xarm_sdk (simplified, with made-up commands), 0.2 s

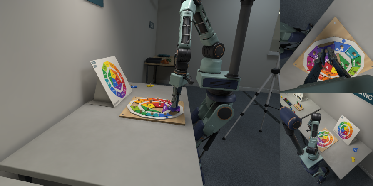R 245 309 78, 6 -12 -99, 51 86 -7, 11. Base. Camera 259 1293 427, 18 -94 -29, -98 -20 4
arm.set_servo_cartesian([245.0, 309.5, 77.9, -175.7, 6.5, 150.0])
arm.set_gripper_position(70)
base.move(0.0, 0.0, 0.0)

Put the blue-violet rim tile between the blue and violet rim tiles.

arm.set_servo_cartesian([244.3, 308.8, 75.0, -175.7, 6.5, 149.8])
arm.set_gripper_position(3)
base.move(0.0, 0.1, 0.0)
